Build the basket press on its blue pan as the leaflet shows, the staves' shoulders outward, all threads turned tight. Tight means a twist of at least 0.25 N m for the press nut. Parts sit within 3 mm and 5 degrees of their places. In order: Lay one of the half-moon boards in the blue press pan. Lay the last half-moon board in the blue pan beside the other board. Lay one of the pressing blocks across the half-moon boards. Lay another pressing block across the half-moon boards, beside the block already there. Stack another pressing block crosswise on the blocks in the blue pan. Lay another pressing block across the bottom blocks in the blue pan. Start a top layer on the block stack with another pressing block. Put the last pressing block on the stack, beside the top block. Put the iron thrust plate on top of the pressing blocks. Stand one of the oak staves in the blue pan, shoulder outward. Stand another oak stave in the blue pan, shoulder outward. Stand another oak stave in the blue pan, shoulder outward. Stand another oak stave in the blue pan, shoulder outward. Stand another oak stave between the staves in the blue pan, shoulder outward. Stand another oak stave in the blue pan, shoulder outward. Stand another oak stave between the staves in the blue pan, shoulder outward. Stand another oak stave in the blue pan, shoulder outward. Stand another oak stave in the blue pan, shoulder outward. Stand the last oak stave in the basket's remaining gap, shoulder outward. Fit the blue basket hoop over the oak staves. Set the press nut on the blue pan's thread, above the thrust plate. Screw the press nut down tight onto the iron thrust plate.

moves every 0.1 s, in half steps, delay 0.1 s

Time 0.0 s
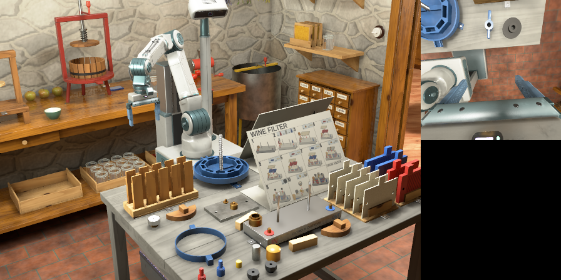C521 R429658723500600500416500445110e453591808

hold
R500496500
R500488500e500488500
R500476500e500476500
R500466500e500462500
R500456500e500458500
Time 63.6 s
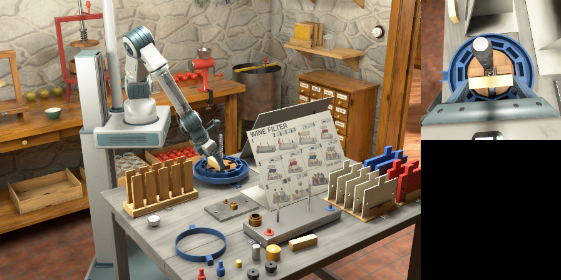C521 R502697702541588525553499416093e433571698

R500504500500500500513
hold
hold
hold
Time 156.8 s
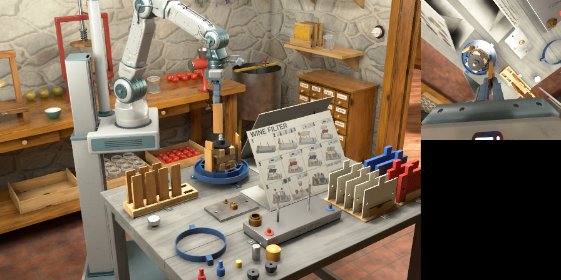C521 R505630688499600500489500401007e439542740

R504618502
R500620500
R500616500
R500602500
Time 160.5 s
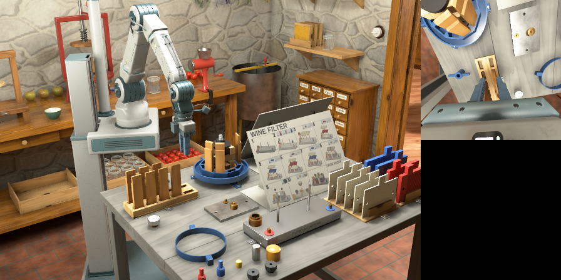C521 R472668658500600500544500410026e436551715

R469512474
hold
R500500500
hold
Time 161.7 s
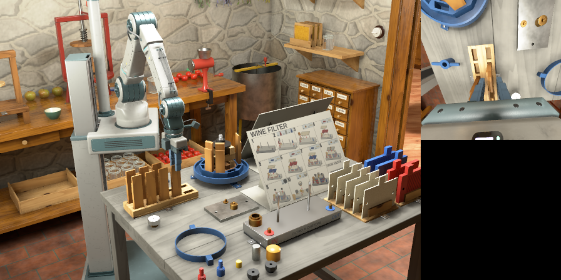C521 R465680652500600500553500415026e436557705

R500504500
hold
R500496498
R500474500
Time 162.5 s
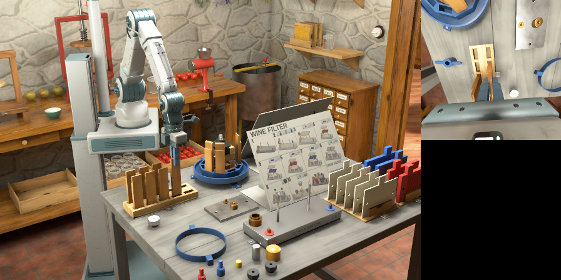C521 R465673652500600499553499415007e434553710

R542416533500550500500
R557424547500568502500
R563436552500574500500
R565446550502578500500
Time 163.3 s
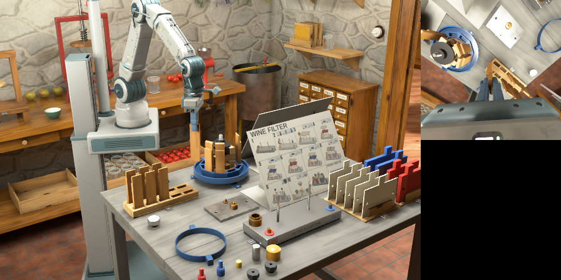C521 R485646668500600500473500404007e438545730

R565452550500582500500
R567452552500580500500
R565450552500580498500
R565450552500580498500
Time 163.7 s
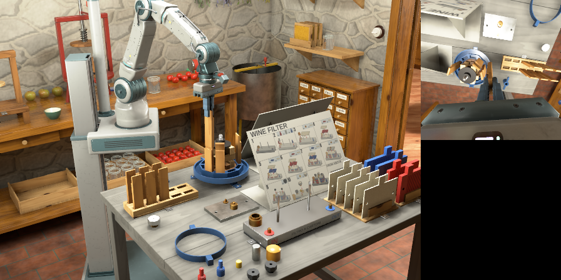C521 R498636678499600500426499432007e441544737

R565450550500580500500
R567452550500580500500
R565458550500580500500
R565478552500580500500
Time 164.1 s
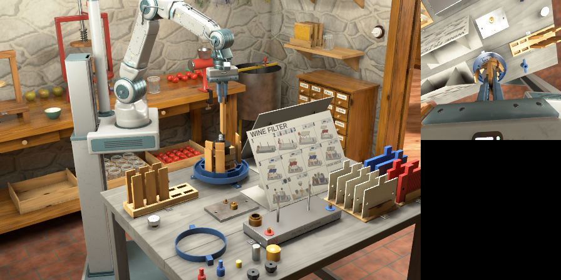C521 R511626688500600500402500481007e444544742

R561504550500578500500
R548552537500558500500
R529592522500536498500
R510618509
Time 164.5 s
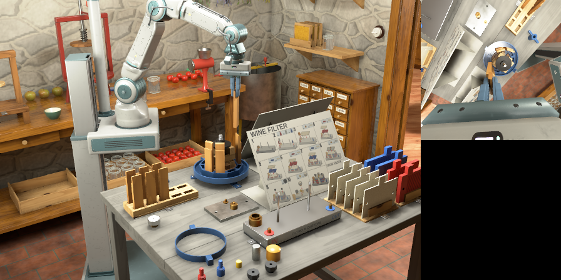C521 R523626698499600500405499530007e451546745

R504620502
R500620500500500500500e539526478
R500618500
R498602500
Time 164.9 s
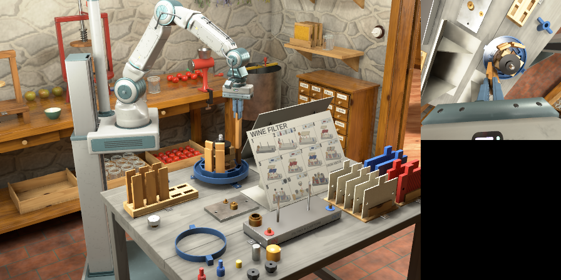C521 R525650699500600500407500537007e459551743

R500580500
R500544500
hold
hold
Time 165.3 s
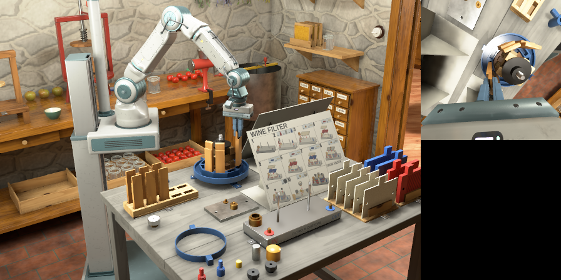C521 R524667699500600500407500537007e466556740

hold
R500500500
R498508500
R498518502
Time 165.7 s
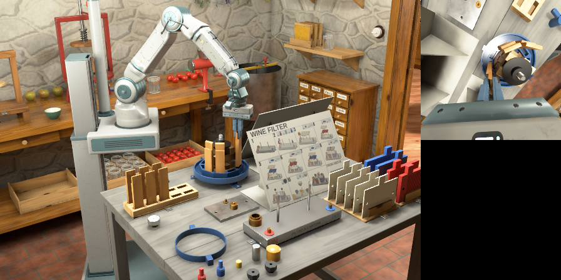C521 R524667699500600500407500537007e466556740

R498530502
R498536502
R498532502
R500522500
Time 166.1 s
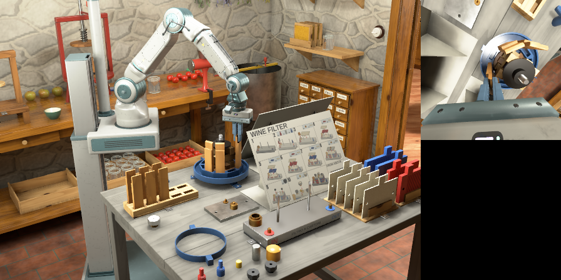C521 R524672699500600500407500537007e468558739

R500512500500500500500
hold
hold
R500502500500500500513
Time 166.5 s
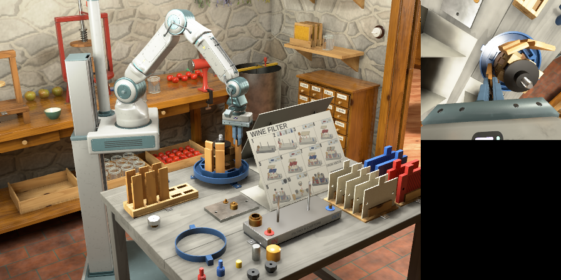C521 R524675699500600500407500537007e469559738

hold
hold
hold
R500496500
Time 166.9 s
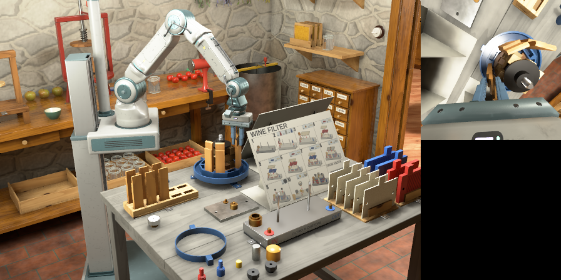C521 R524676699500600500407500537020e469559738

R500476500
R496450500
R484432491500506500500
R467432482500516500500
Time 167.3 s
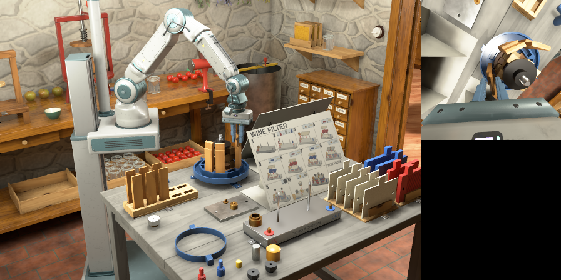C521 R524671699500600500407500537020e467557739

R440450466500522500500
R417470455500524500506
R403490446500526500500
R403500444500524500500
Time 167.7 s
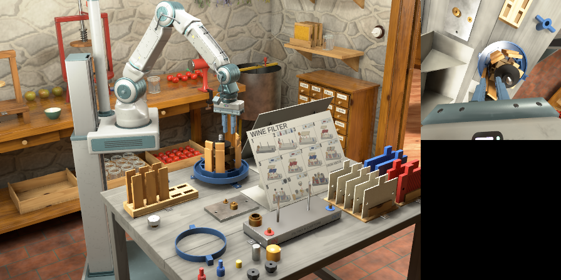C521 R513661693501600500412501548026e458551740

R403508444500522502500
R403510446500520502500
R403514446500522500500
R405516446500522500500
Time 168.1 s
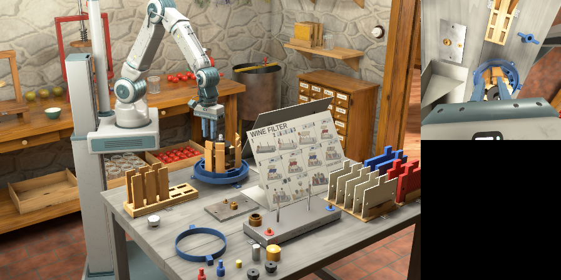C521 R494661682500600500421500562026e451548737

R405518446500520500500
R405518446500518502500
R405518446500520500500e476504463
R405518446500520500500e476506459
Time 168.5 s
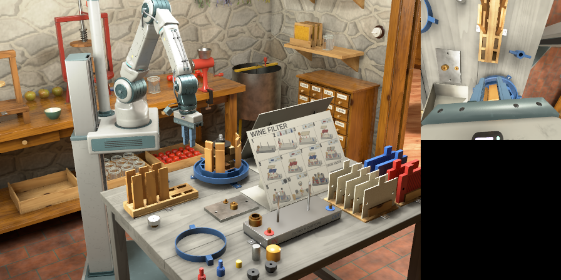C521 R475665671500600500431501572026e446547731

R403518446500520500500
R407518448500518502500
R422516455500516502500
R440512464500514500500
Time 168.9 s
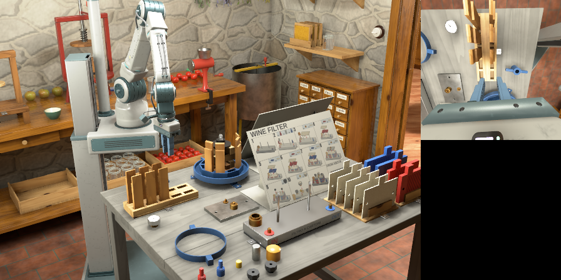C521 R456669660500600500441500581026e442549723

R465506480
R486502493
hold
hold
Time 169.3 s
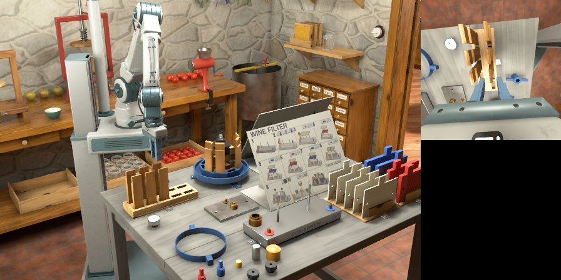C521 R447670655500600500446500584026e440550719

hold
R498518498
R496536498
R496548498
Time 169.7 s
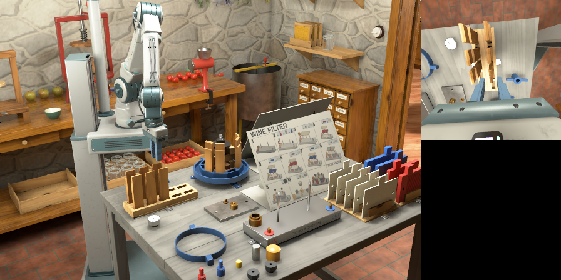C521 R447671656500600500446500584026e441550718

R498546500
R500534502
R502522500500500500474
R500510500
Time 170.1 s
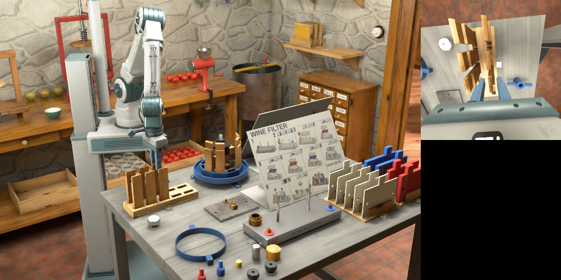C521 R447680655500600500446500584026e443554713

hold
R500502500
R500496500
R500474500
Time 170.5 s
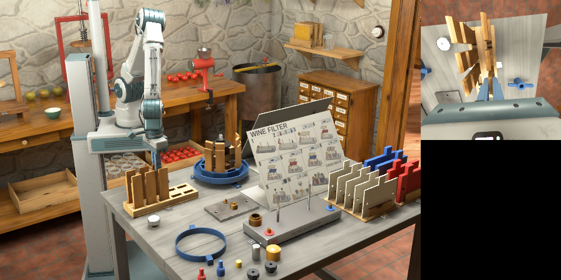C521 R447681655500600500446500584007e443555712

R500446500
R500426500
R504420502500494500500
R521420511500472500500
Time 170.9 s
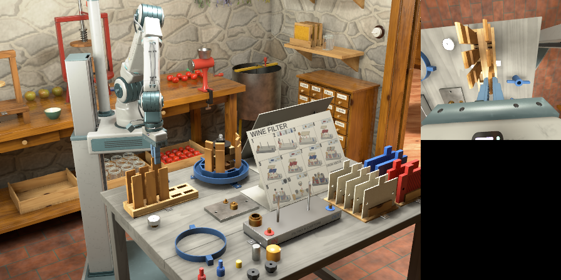C521 R447672655500600500446500584007e441551718

R543422521500446500500
R556432529500428500500
R560446530500422502500
R562456530500420500500
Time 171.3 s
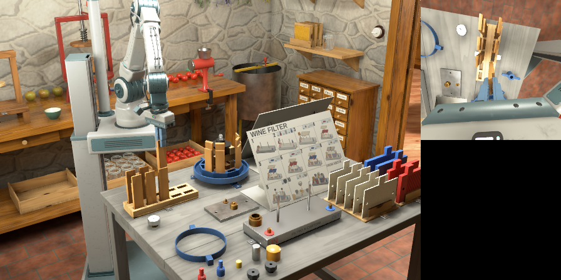C521 R454657659500600500423500564007e436545727

R564458530500420500500
R562458532502420500500
R560460532502420500500
R562460532500420500500
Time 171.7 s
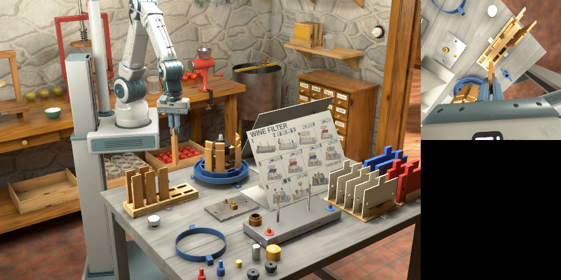C521 R466648665500600500401500513007e434542733

R562460532500420500500
R562460532500420500500
R562460530500420500500
R562460530500420500500
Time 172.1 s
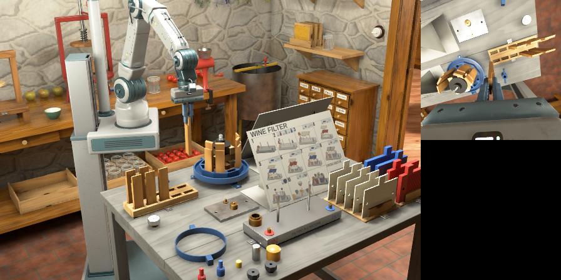C521 R479640672500600500409500459007e434541736

R562460532500420500500
R562460532502420500500
R562460530502420500500
R562460530500420500500
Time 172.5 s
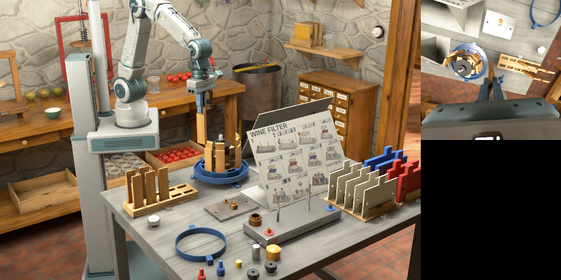C521 R491632678500600500445500417007e435541738

R562460532500420500500
R562462532500420500500e511506491
R562470530500420500500
R562486528500420500500
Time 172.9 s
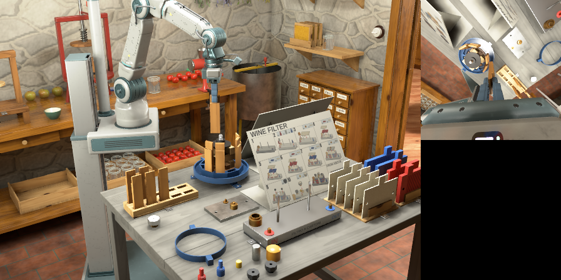C521 R504624684500600500497500400007e437542737

R560508532500422500500
R549554525500440500500
R531592514500460498500
R514618505
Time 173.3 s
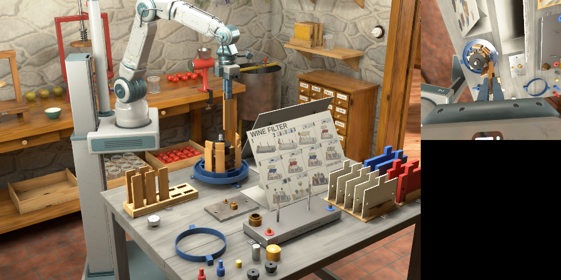C521 R515626690500600499547500412007e442545735

R504622502500494500500
R500622502500500500500
R498618500
R498602498
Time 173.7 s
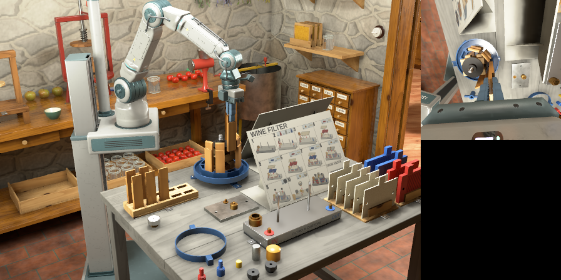C521 R517650691500600500554500416007e449549729

R500580500
R500546502
hold
hold
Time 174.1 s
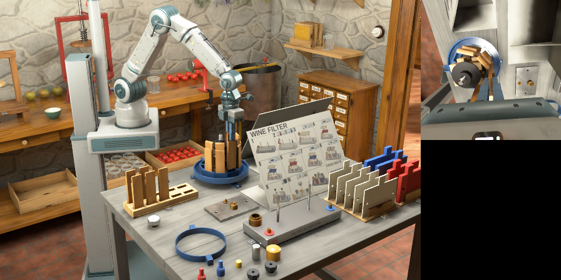C521 R517667691500600500554500416007e455554725

hold
hold
R500512498
R500526498
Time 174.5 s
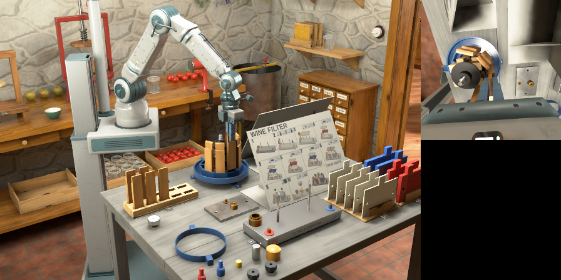C521 R517667691500600500554500416007e455554725

R500536500
R500536500
R500526500
R500518500
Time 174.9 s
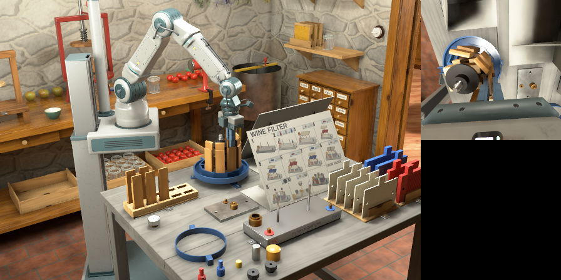C521 R517674691500600500554500416007e458557723

hold
hold
R500502500500500500513
hold
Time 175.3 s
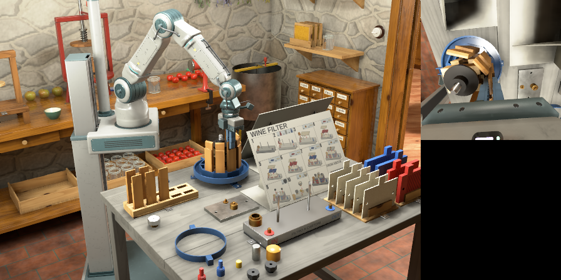C521 R517675691500600500554500416007e459558723

hold
hold
R500496500
R500476500
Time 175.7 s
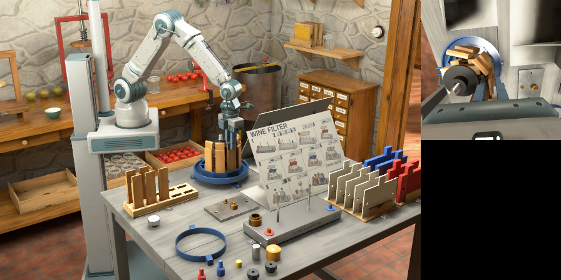C521 R517676691500600500554500416020e459558723

R496454498
R479444487
R458452471
R437470454
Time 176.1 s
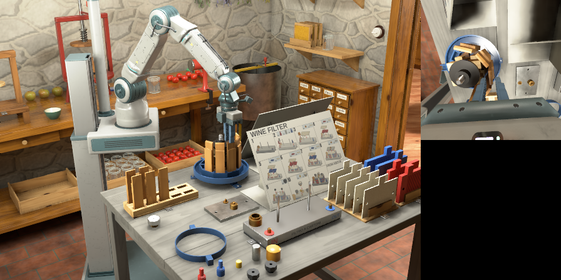C521 R515667689500600500554500416020e455555724

R421486441500500500506
R412498437
R410504437
R410508437
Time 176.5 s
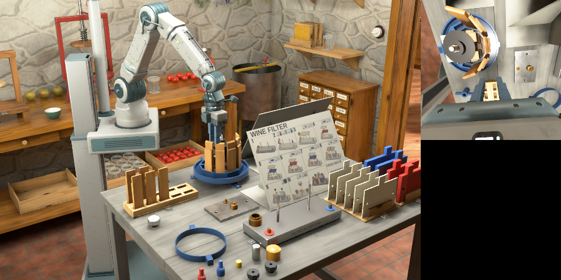C521 R499665678500600500554499416026e446551722

R410508437
R412508435
R412510437
R412512437
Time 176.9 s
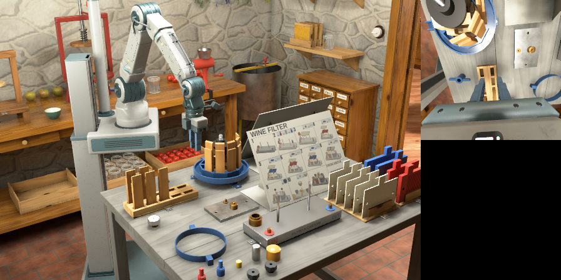C521 R481666664500600499554499416026e439550718

R412512437
R414512437
R415512439
R427510448
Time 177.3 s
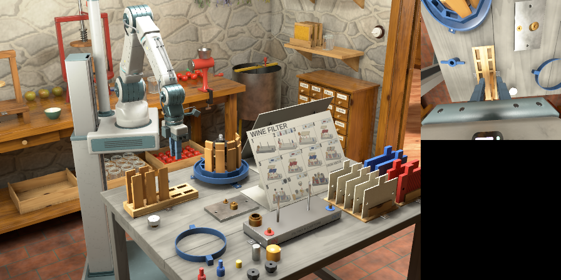C521 R464669652500600500554499416026e432551712

R442508459
R469504478
hold
R500500500
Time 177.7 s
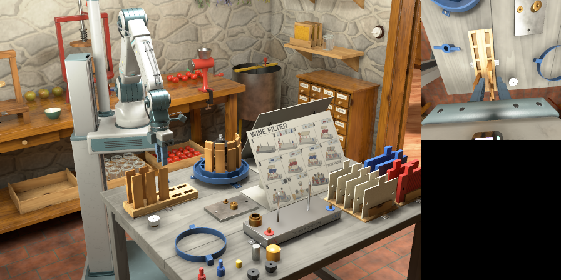C521 R454670645500600499554499416026e427553707

hold
R500500500502500500500
hold
hold
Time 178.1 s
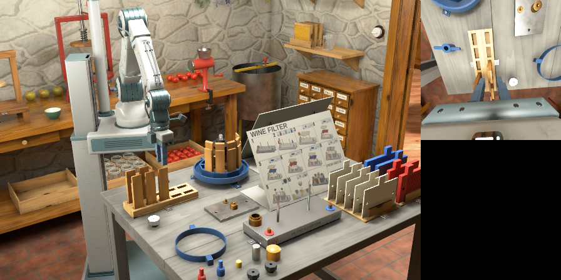C521 R454670645500600500554500416026e427553707

hold
R500518502
R500538502
R500550502
R502546498
